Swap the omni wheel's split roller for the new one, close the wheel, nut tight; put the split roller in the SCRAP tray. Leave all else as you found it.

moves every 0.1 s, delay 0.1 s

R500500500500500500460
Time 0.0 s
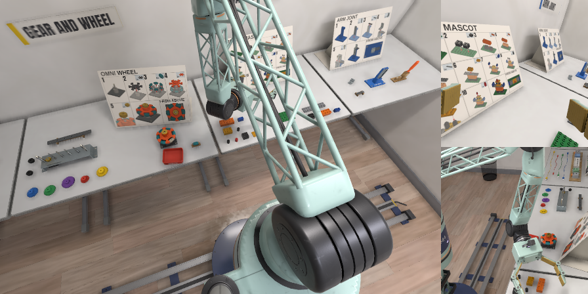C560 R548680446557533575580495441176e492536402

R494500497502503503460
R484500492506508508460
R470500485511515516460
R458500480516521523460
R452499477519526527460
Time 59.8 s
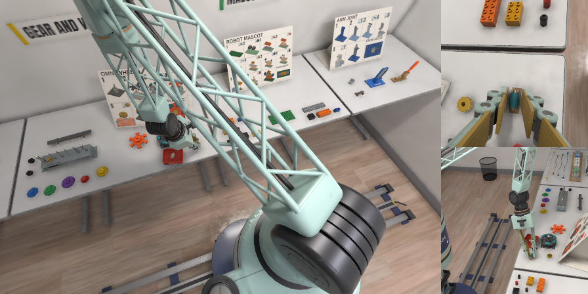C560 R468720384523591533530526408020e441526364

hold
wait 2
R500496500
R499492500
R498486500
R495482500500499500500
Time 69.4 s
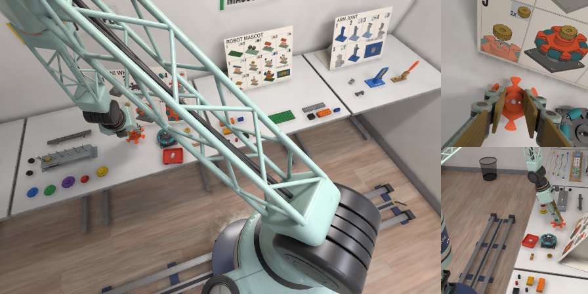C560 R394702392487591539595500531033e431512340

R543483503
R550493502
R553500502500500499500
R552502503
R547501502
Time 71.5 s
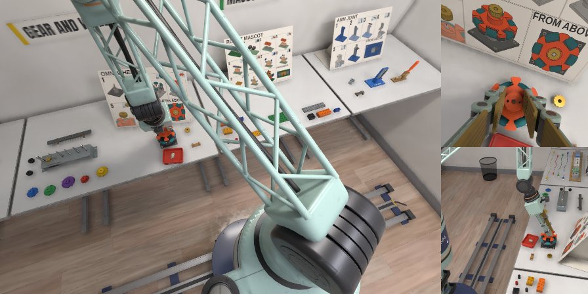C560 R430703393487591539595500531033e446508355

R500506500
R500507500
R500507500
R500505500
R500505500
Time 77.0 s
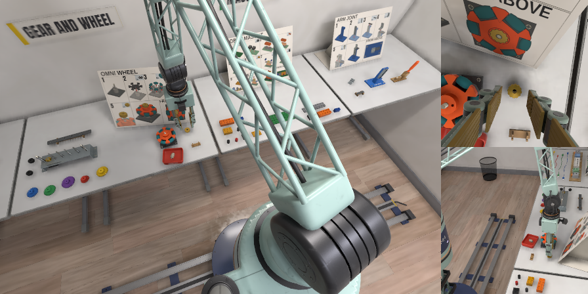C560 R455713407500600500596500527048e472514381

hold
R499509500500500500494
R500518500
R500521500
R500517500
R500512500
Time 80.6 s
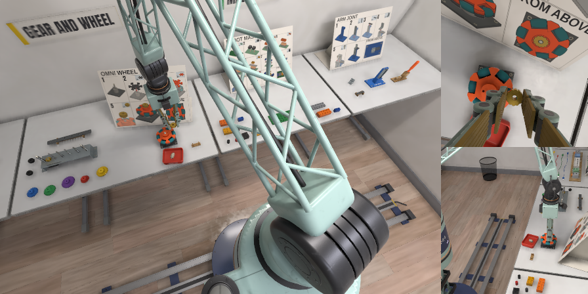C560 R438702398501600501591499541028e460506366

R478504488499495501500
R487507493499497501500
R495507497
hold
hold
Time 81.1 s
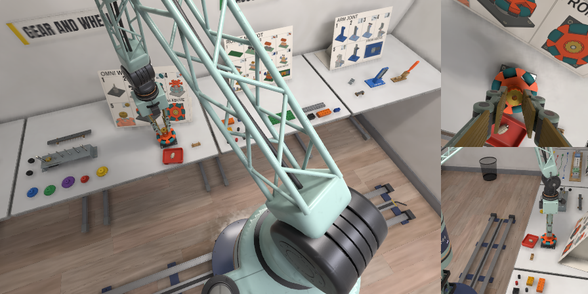C560 R430704393501600500588499547028e455508364

hold
R500501500
R500503500
R500505500
R500505500
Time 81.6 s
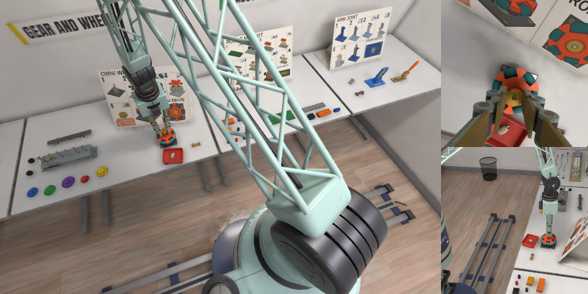C560 R430704393500600500588500547028e455508364

R500504500
R500502500
R500500500500500500504
R500500500500500500500
hold
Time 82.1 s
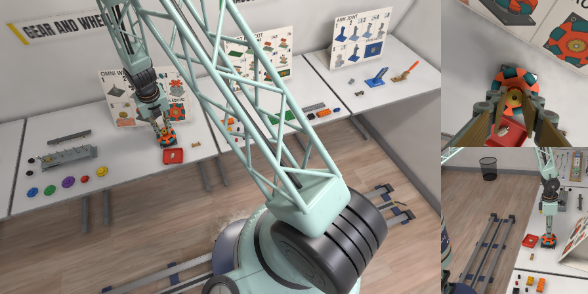C560 R430706393500600500588500547028e455510365

hold
hold
R500500500498500499500
R500500500
R500500500501504501500
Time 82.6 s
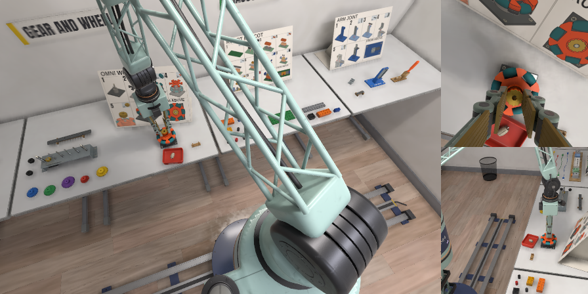C560 R430706393501600499588500547029e455510365

R500500501502510501500
R499501501500520500500
R499501501498529499500
R499501501499536500500
R500501501502541501500
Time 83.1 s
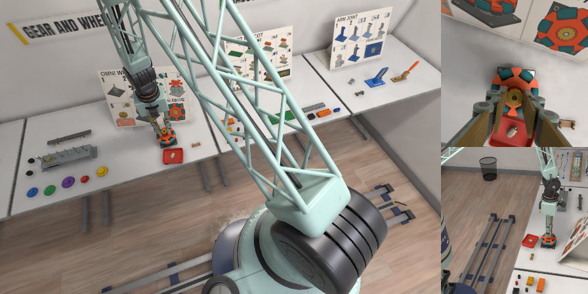C560 R430706393501600498597500523029e455510365

R500501501501543500500
R499501501499544500500
R500500501499544500500
R500500501501544499500
R500500501501544499500
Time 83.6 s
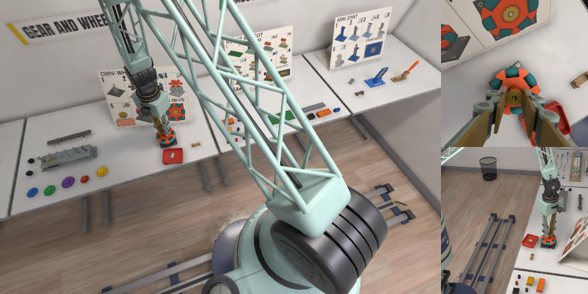C560 R430706393500600500582500443029e455510365

R500500500499543501500
R500500500499544501500
R500500501500544499500
R500500501501535498500
R500500500500523500500
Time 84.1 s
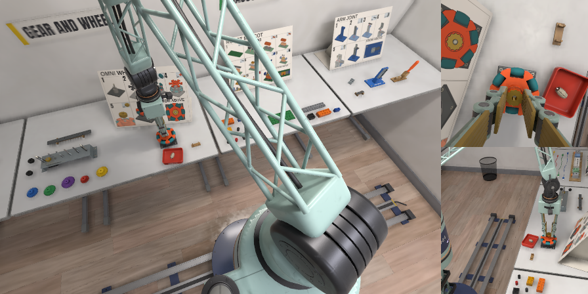C560 R430706393501600500519500402029e454510364

R499500500500516502500
R500500500500515500500
R500500501500514499500
R500500500500514500500
R500500500500514501500
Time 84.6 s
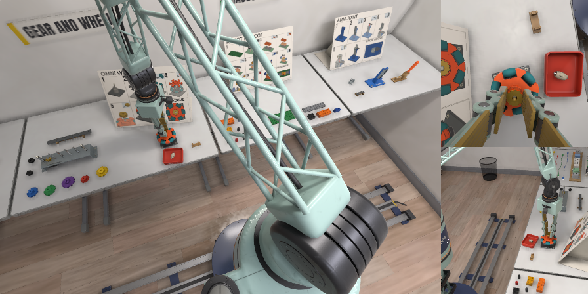C560 R430706393500600500491500400029e455510365

R500501500500518500500
R500501501500529500500
R500501500500539500500
R500501500499543500500
R500501500500543500500
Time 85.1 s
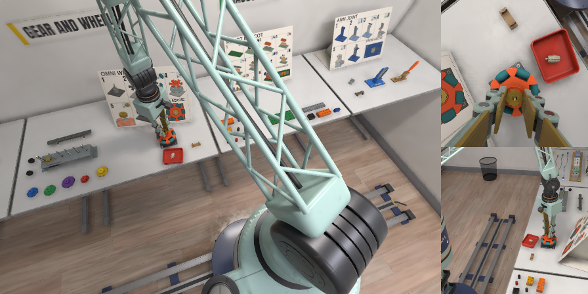C560 R430706393500600500451500413028e455510365

R500500500500543500500
R500500500500544500500
R500501500499544500500
R500501500500543500500
R500501500500543500500
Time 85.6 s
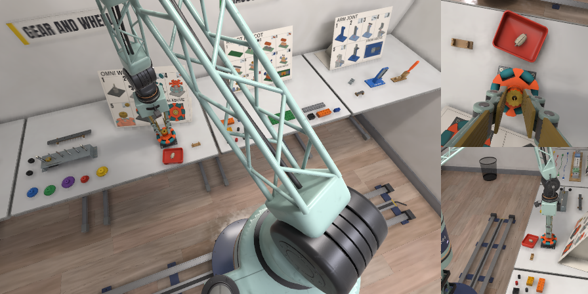C560 R430706393500600500404500473028e455510365

R500501500500544500500
R500501500499544500500
R500501500500543500500
R500501500500543500500
R500501500500544500500
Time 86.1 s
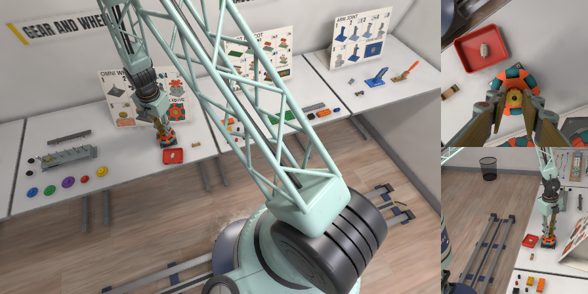C560 R430706393500600500416500555029e454510364

R500501500499544501500
R500501500500544500500
R500501501501544499500
R500500500500544500500
R499500500499544501500
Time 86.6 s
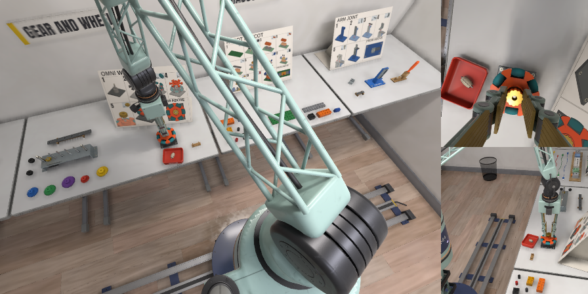C560 R430706393501600501471500596029e454510364

R499500500500544500500
R500500501500544499500
R500500500500544501500
R500500500500532502500
R500500500500515500500
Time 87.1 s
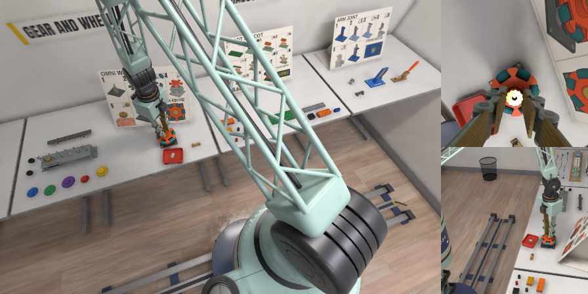C560 R430706393500600500547500588029e455510365

hold
hold
R500500500501499502511
R500500500501496501500
R500500501500482500500
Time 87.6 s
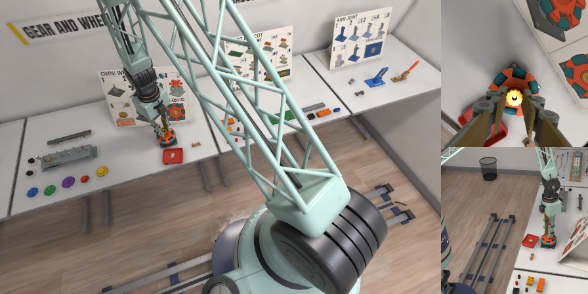C560 R430706393499600500557501582029e455510365

R499500500500467499500
R500500500500459499500
R500500500500457500500
R500500500500457500500
R500500500500457500500
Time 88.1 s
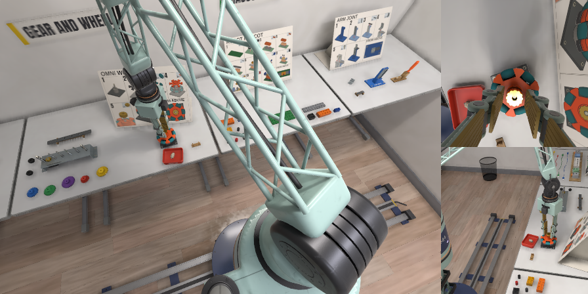C560 R430706393500600500507500600040e455510365

R500500500500458500500
R500500500500458500500
R500500500500458500500
R500500500500458500500
R500500501500458500500
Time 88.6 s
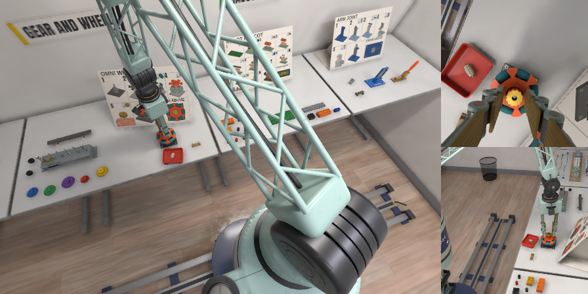C560 R430706393500600500436500576040e455510365

R500500500500457500500
R500500500500457500500
R500500500500458500500
R500500500500458500500
R500500500500458500500
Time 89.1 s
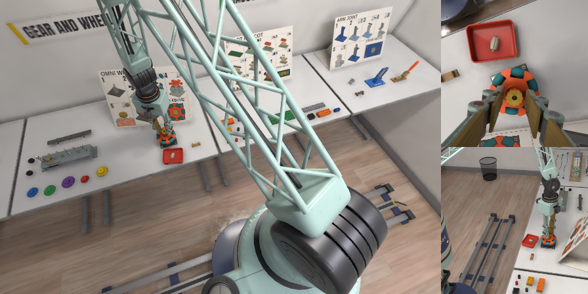C560 R430706393500600500401500510040e455510365

R500500500500458500500
R500500500500458500500
R500500500500458500500
R500500500500457500500
R500500500500457500500
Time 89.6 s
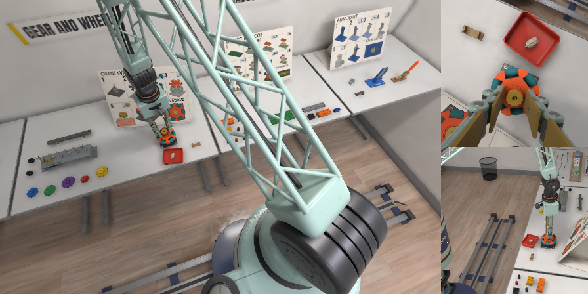C560 R430706393500600500421500439040e455510365

R500500500500458500500
R500500500500458500500
R500500500500457500500
R500500500500458500500
R500500500500458500500
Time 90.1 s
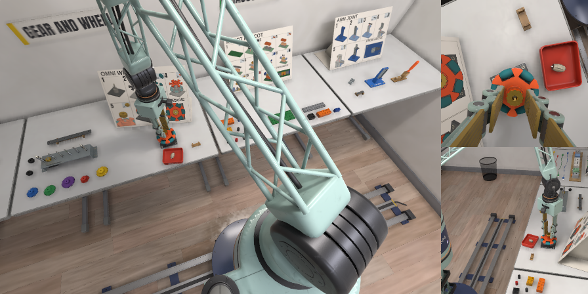C560 R430706393500600500486500401040e455510365

R500500500500458500500
R500500500500458500500
R500500500500458500500
R500500500500457501500
R500500500500457501500
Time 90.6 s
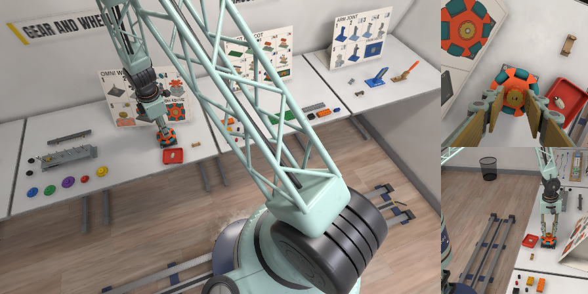C560 R430706393500600500564500423040e455510365

R500500500500458500500
R500500500500458500500
R500500500500458500500
R500500500500458500500
R500500500501458500500
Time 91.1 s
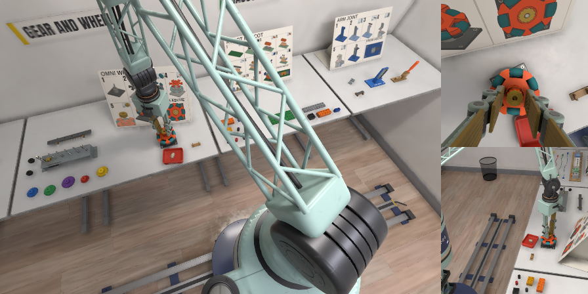C560 R430706393500600500599500489040e455510365

R500500500500457500500
R500500500500462500482
R500500500500477500500
R500500500500496500500
R500499500500519500500
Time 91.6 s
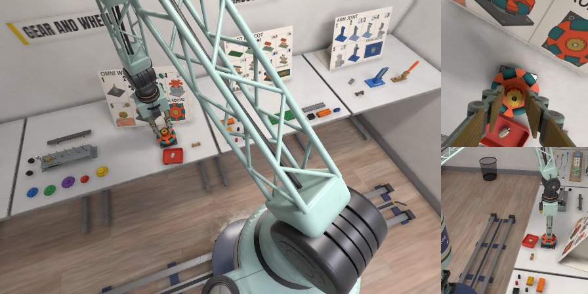C560 R430706393500600500589500546039e455510365

R500500500500535500500
R500500500500543500500
R500500500500544500500
R500500500500543500504
R500500500500542500500
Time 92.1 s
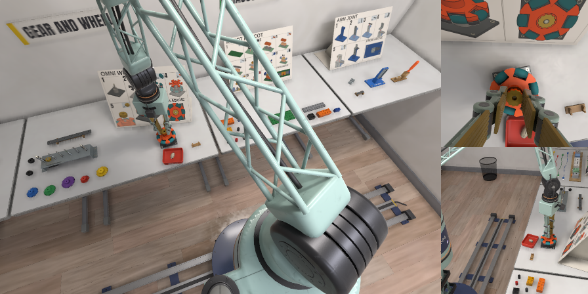C560 R430706393500600500600500492028e455510365

R500500500500543500500
R500500500500543500500
R500500500500543500500
R500500500500543500500
R500500500500542500500
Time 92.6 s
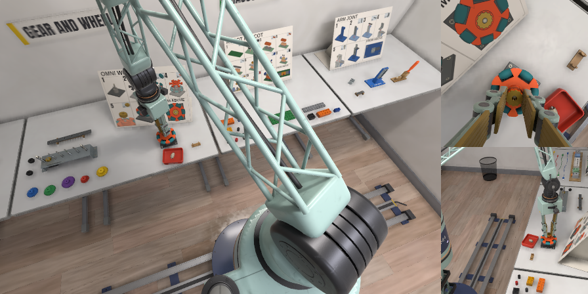C560 R430706393500600500559500420028e455510365

R500500500500542500500
R500500500499543501500
R500500500500543500500
R500500501500542499500
R500500500500543500500
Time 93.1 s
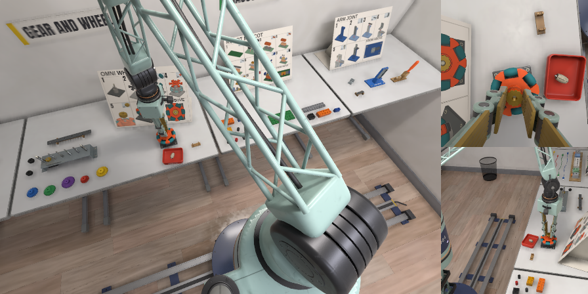C560 R430706393500600500495500400029e455510365

R499500500500543501500
R499500500500543500500
R500500501499543500500
R500500500500543500500
R500500500501543501500
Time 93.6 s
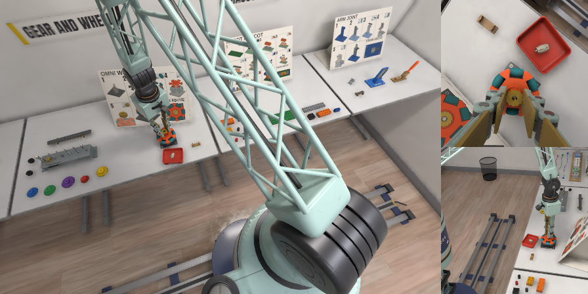C560 R430706393500600500422500438029e455510365

R500500500500542500500
R500500501499543500500
R500500501499543500500
R500500500501543500500
R500500500502543500500
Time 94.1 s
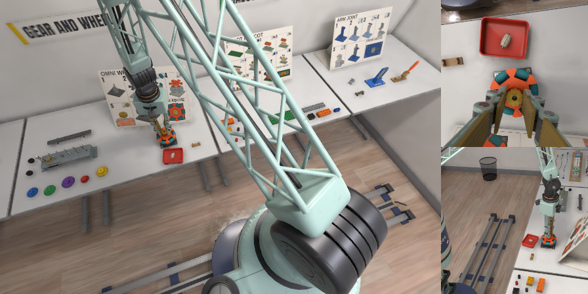C560 R430706393500600499400500510029e455510365

R500500500500542500500
R500500500498542501500
R500500500500543501500
R500500501502543499500
R500500501501542499500
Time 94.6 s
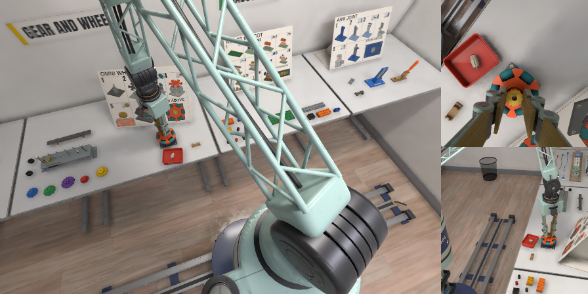C560 R429706393499600499430500571029e455510365

R499500500499543501500
R499500500500543501500
R500500500501543499500
R500500501500543500500
R500500500500543502500
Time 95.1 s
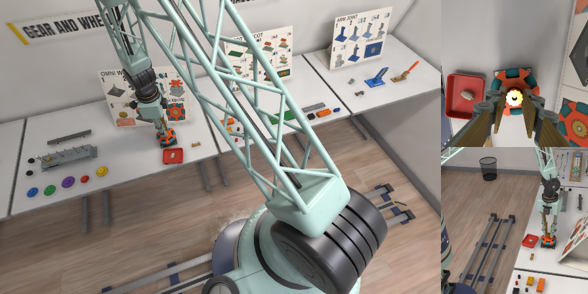C560 R430706393502600500499500600029e454510365

R499500500500543501500
R500500501500536498500
R500500501500519499500
R500500500501506502500
hold
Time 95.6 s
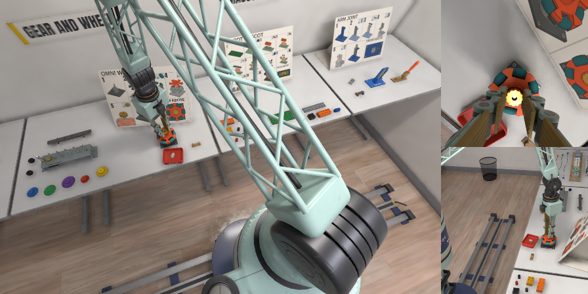C560 R430707393501600499558500581029e454510365

hold
R500500500500499500511
R500500500501495501500
R500500500501481501500
R500500500500467500500
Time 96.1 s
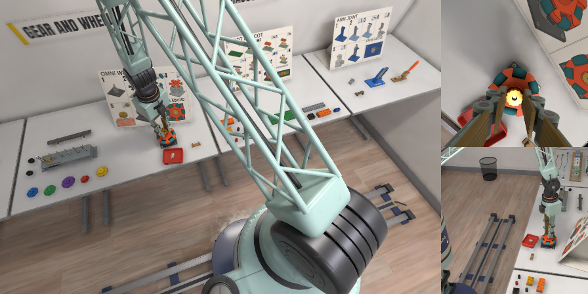C560 R430707393500600500556500583033e454510365

R500500500500459500500
R500500500500457500500
R500500500500457500500
R500500500500458500500
R500500500500458500500
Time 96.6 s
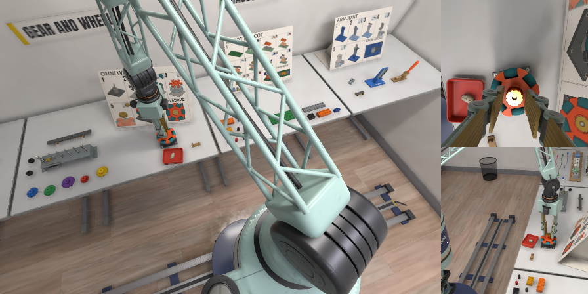C560 R430707393500600500491500600040e455510365

R500500500500458500500
R500500500500457500500
R500500500500458500500
R500500500500458500500
R500499500500458500500
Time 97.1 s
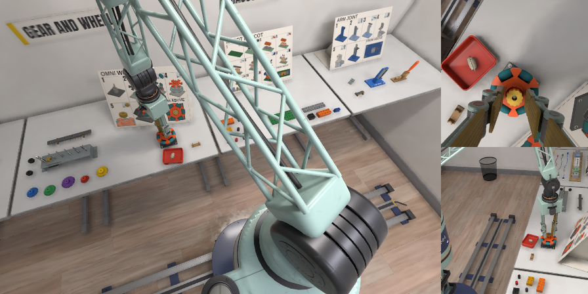C560 R430707393500600500425500566040e455510365

R500500500500457500500
R500500500500458500500
R500500500500458500500
R500500500500457500500
R500500500500457500500
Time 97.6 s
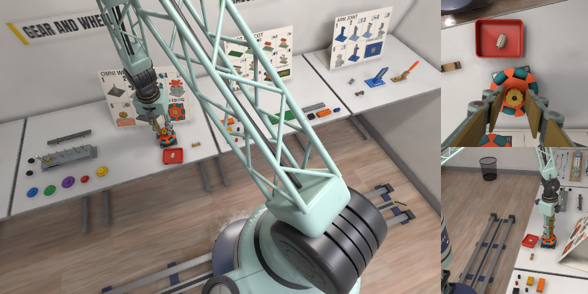C560 R430706393500600500400500495040e455510365

R500500501500457500500
R500500501500458500500
R500500500500458500500
R500500500500458500500
R500500500500457500500
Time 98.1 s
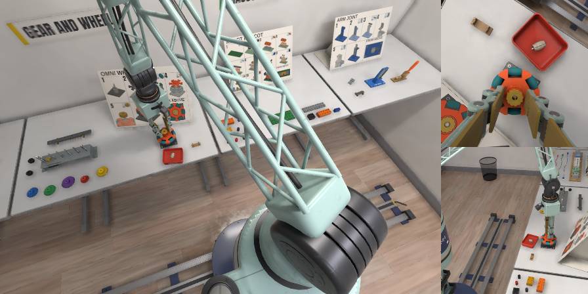C560 R430706393500600500437500422040e455510365

R500500500500457500500
R500500500500458500500
R500500500501458500500
R500500500501458500500
R500500499500458500500
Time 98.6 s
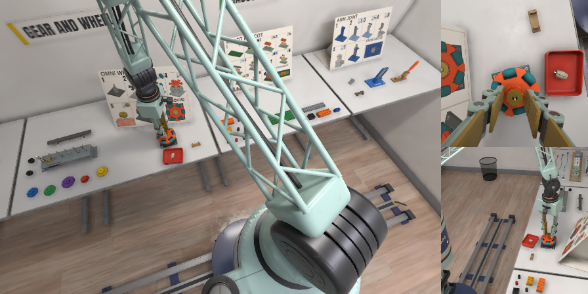C560 R430706393500600500501500400040e455510365

R500500500500458500500
R500500500500457500500
R500500500500457500500
R500500500500458500500
R500500500500458500500
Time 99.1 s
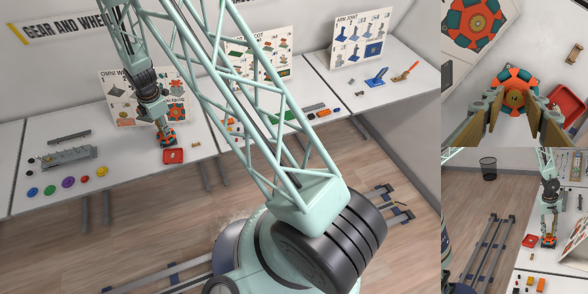C560 R430706393500600500570500429040e455510365

R500500500500458500500
R500500500500457500500
R500500500500458500500
R500500500500458500500
R500500500500458500500
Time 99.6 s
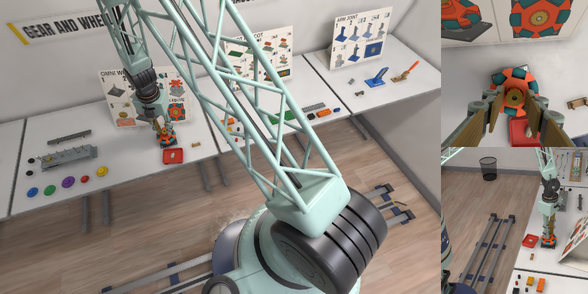C560 R430707393500600500600500497040e455510365

R500500500500462500482
R500500500500477500500
R500500500500496500500
R500500500500519500500
R500500500500535500500
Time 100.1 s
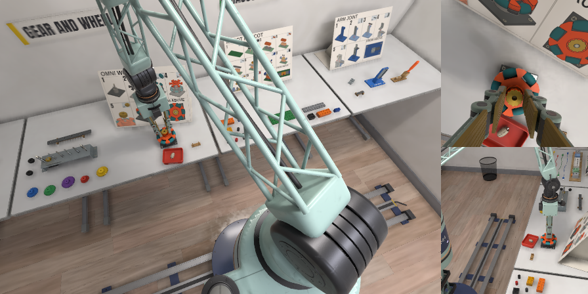C560 R430706393500600500589500546029e455510365

R500500500500543500500
R500500500500544500500
R500500500500543500504
R500500500500543500500
R500500500500543500500
